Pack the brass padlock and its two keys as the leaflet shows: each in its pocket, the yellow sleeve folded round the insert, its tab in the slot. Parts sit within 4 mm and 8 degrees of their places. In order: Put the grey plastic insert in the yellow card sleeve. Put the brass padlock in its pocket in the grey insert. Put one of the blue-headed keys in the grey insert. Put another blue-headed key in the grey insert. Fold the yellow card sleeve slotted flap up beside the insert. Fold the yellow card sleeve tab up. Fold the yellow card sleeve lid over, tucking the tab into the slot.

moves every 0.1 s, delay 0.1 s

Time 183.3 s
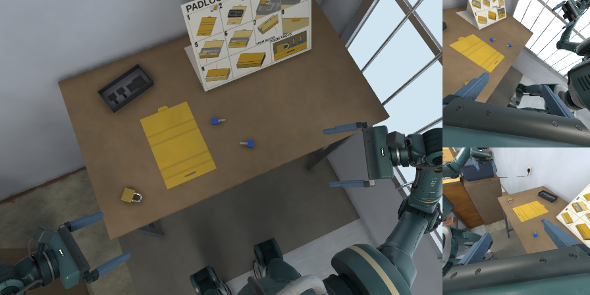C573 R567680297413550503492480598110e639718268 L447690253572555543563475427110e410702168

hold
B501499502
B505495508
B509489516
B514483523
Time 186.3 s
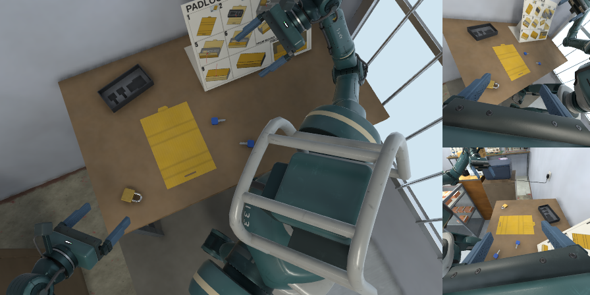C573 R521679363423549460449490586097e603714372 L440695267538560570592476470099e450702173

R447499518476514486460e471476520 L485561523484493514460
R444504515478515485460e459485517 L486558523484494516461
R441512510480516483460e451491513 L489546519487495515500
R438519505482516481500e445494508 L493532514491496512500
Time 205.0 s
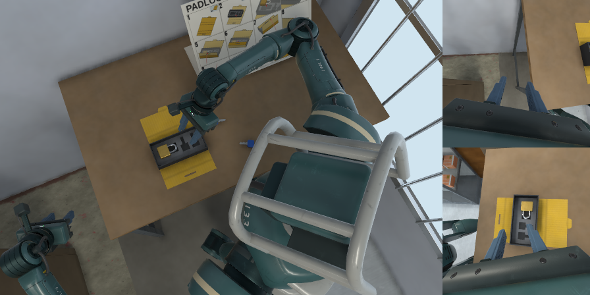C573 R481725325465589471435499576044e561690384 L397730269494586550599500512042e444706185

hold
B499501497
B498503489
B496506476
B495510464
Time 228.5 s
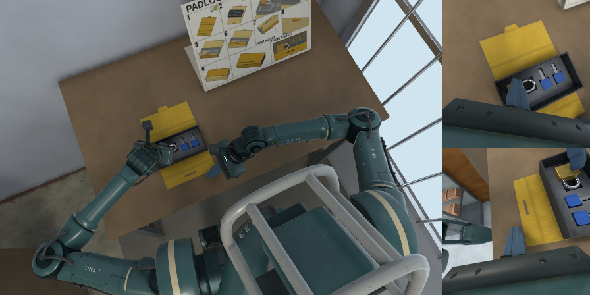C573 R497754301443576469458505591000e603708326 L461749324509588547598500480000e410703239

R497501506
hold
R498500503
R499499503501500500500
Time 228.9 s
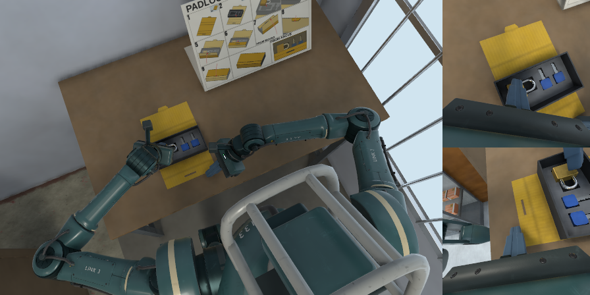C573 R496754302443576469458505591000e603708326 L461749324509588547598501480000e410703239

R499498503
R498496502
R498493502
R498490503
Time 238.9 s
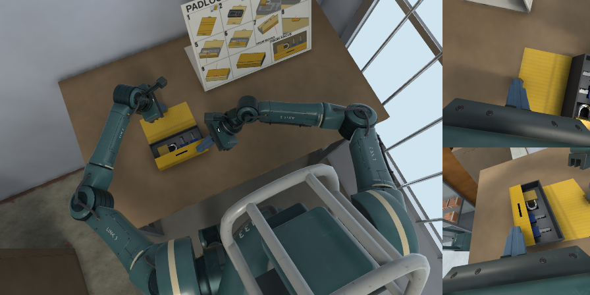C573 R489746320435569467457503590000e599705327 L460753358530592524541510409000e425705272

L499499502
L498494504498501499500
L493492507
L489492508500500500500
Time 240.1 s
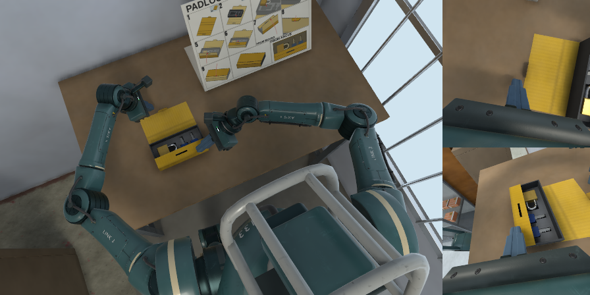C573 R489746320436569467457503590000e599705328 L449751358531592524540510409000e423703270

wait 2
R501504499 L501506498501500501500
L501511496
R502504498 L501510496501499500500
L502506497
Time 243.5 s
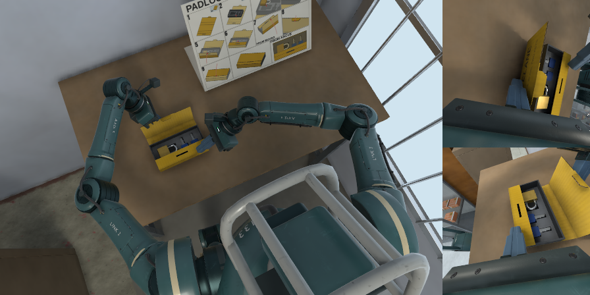C573 R489746319435569467457503590000e599705327 L462752343548586483538462416000e428704277

L504488493508500503500
L505489490511500505500
L506491488513500506500
L506494488513500506500
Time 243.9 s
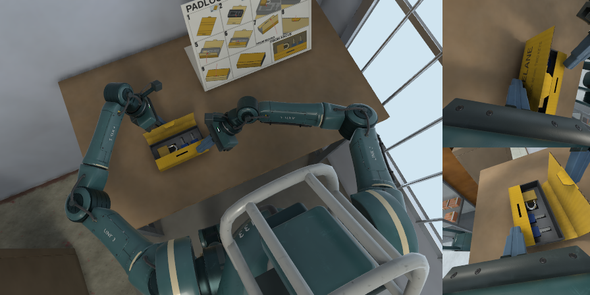C573 R489746319435569467457503590000e599705327 L463747340544590494540474412000e423703270

L506495488512500505500
L506496488511501505500
L505495488510501504500
L505494488508500504500
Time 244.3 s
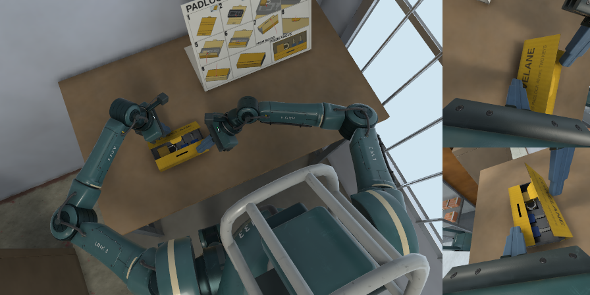C573 R489746319435569467457503590000e599705327 L466744334536593511541495409000e416703260

L505494489507500503500
L505496490506500503500
R501505499 L504501492504500502500
R501504499 L503505494502500501500
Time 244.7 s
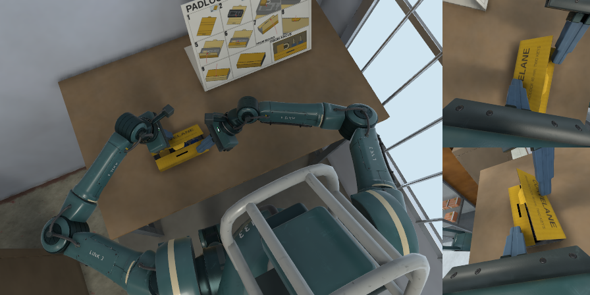C573 R489746319435569467457503590000e599705327 L468742330532592521541507409000e413701253

L501504496
hold
hold
L500501500
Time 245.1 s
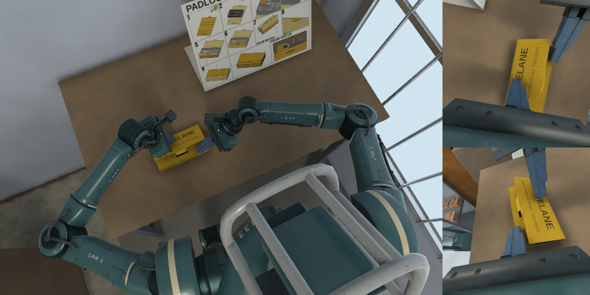C573 R489746319435569467457503590000e599705327 L469743328530592524541510409000e412701251

hold
R501504499
L500502500
R501504499
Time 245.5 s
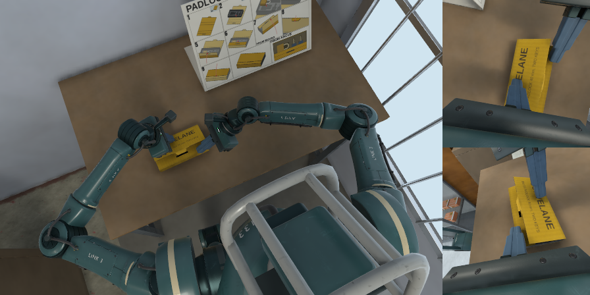C573 R489746319435569467457503590000e599705327 L469743327530592524541510409000e412701251

L500503500
L500503500
L500503500
L500503500
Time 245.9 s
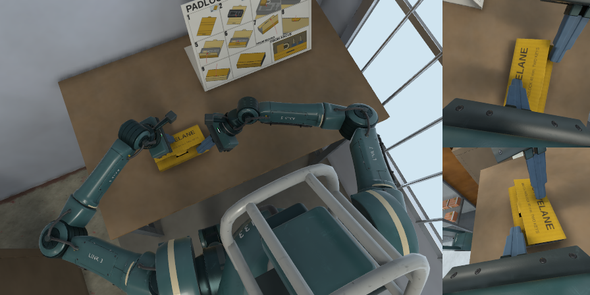C573 R489746319435569467457503590000e600705327 L469744327530592524541510409000e412702251

R500504501 L500503500
L500503500
R500504501 L500504501
R500504501 L499505501
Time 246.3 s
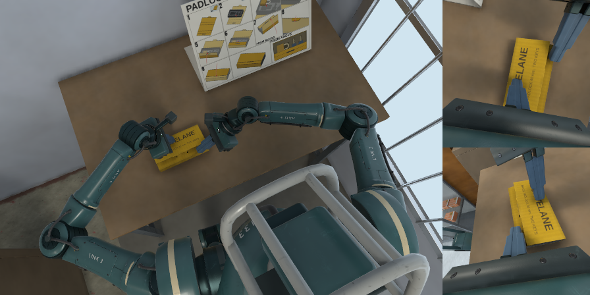C573 R489746319436569467457503590000e599705328 L469745327530592524541510409000e412702251

L499505501
L500504500
hold
L500500500
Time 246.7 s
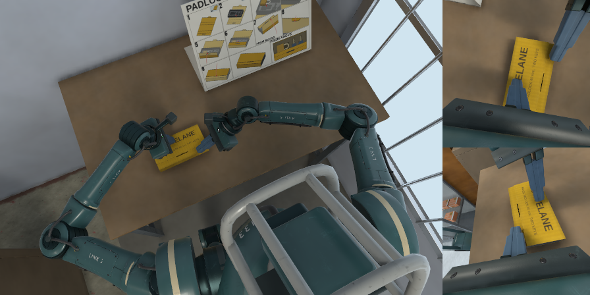C573 R489746319436569467457503590000e599705327 L469745327530592524540510409000e412702250

L500496501
L500493501
L500493500
L500496500
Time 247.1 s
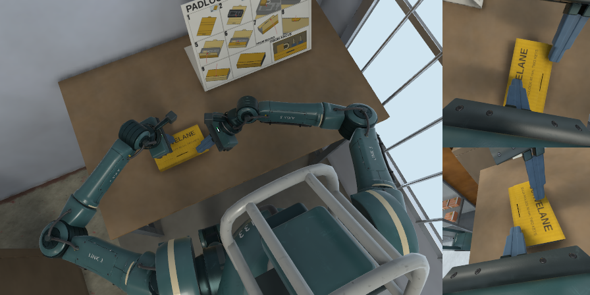C573 R489746320436569467457503590000e599705328 L469744327530592524540510409000e412702251

hold
hold
hold
L499498501
R501504500 L499496502
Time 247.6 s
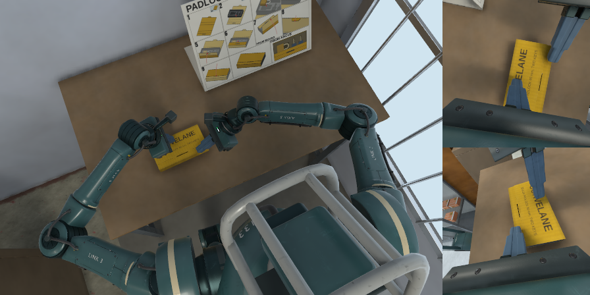C573 R489746320436569467457503590000e599705328 L469743327530592524541510409000e412702251

R501504499 L499496502
L499497502
hold
hold
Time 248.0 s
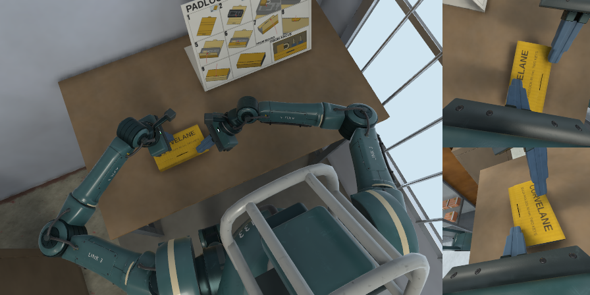C573 R489746319435569467457503590000e599705328 L468741328530592524541510409000e412701251

hold
R501504499 L500499501
L499498502
R502504498 L499498502
L499499502
R501504499 L500500501
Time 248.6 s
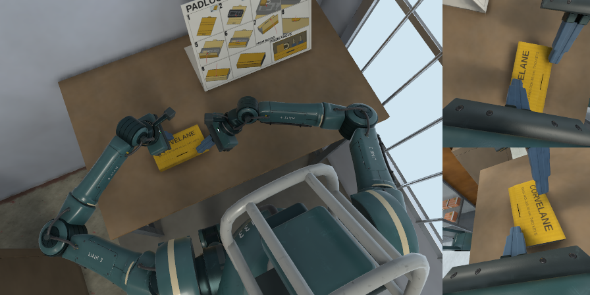C573 R489746319435569467457503590000e600705328 L468740328530592524540510409000e412701252

L501501499
hold
R500504500 L500502499
R500504501 L500503499
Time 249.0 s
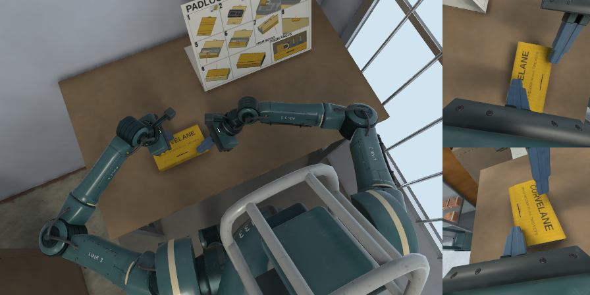C573 R489746319435569467457503590000e600705327 L468741328530592524540510409000e412701252

L500504499
R500504501 L500504499
R500504501 L500504500
L500503500
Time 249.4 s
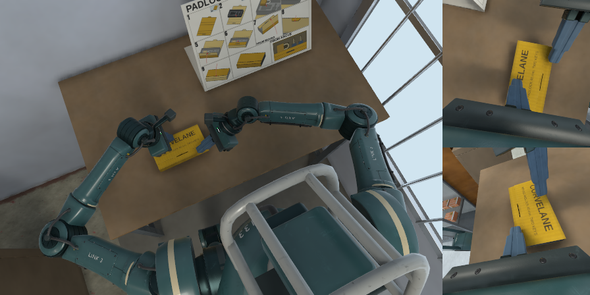C573 R489746319436569467457503590000e599705327 L468742328530592524541510409000e412701251

hold
L500497500
L500493500
L500492501
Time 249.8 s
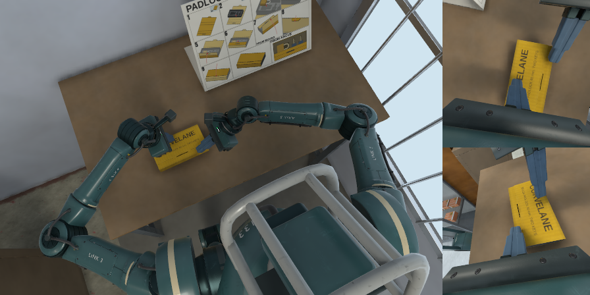C573 R489746320436569467457503590000e599705328 L469742328530592524540510409000e412701251

L500494501
L500496500
hold
hold
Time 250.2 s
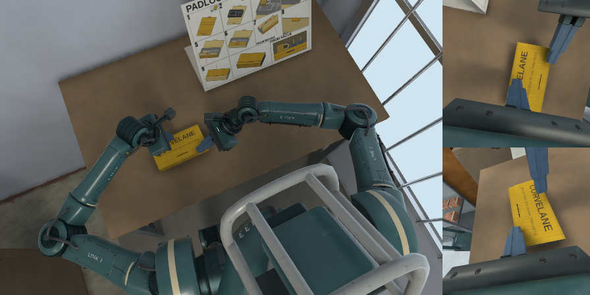C573 R489746320436569467457503590000e599705327 L469739328530592524540510409000e412701252

hold
R502493500 L499490499
R506482499500500499540 L498480496500500500540
R517473497501500500540 L495473485500500500540
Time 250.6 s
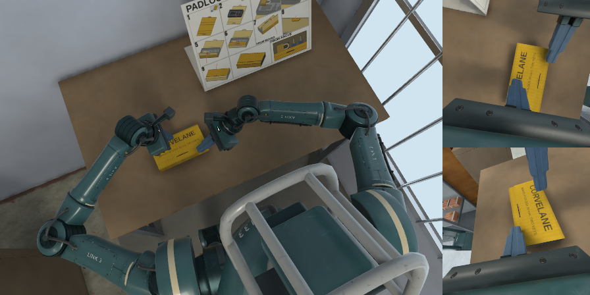C573 R489745320436569467457503590000e599704328 L468738328530592524540510409000e412700252

R530472494501500500540 L492472474500500500540
R537472492500500500540 L490471467500500500540
R537473492500499500540e536483496 L489472466500500500540
R531477494500499500540 L491477472500500500540
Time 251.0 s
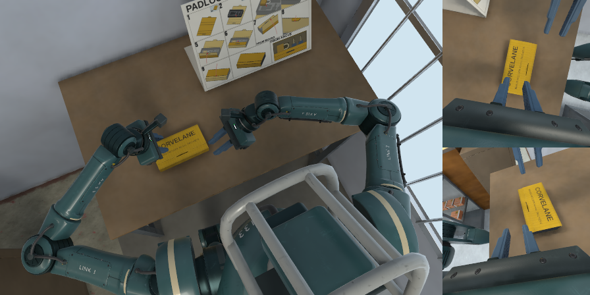C573 R502732317436569468457502590031e611698328 L464724316530592524541511409033e408693244

R523483495499500500540 L493484480500500500540
R512492497499500500540 L496492489499500500540
R503498499500499499540 L499498497499500500540
R500500500500499499540 L500500500500500499540
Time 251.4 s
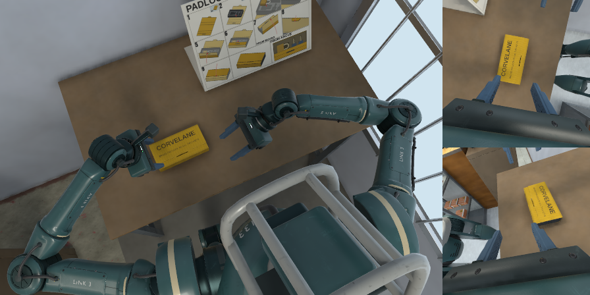C573 R510726315435569468457503590062e621694326 L462718309530592524541511409064e406688235

R500500500500500500539 L500500501500500499537
R500500500 L500500500
hold
hold
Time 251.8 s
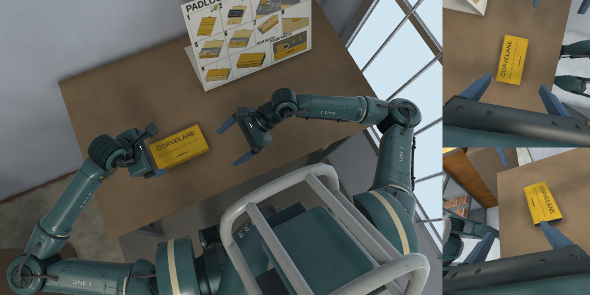C573 R510725315436570467457503590103e621693326 L462718309531592524541510409105e406688234

hold
hold
hold
hold
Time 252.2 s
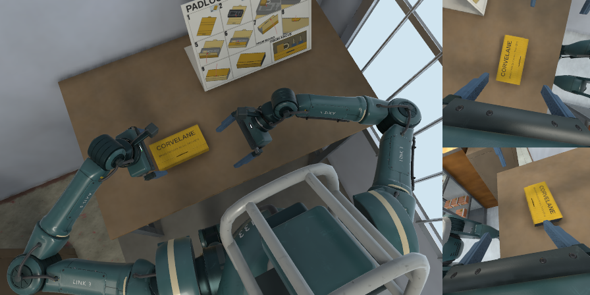C573 R510726315436570467457503590110e621693326 L462718309531592524541510409110e406688234

hold
hold
hold
hold
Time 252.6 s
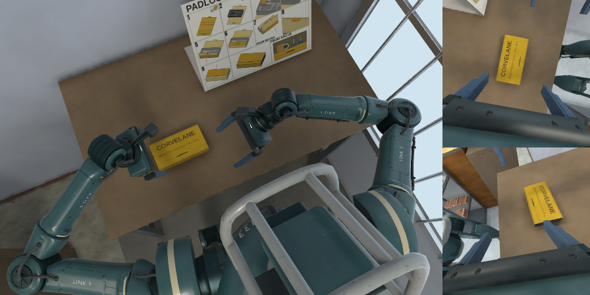C573 R510726315436570467457503590110e621693326 L462718309531592524541510409110e406688234

done
